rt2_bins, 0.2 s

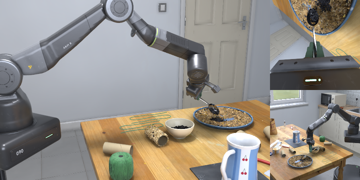R 537 603 115, -16 67 -72, -27 -73 -63, 9. Camera 899 -644 534, -46 84 -29, 88 47 -2

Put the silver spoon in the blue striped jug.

0 134 123 131 145 145 128 255
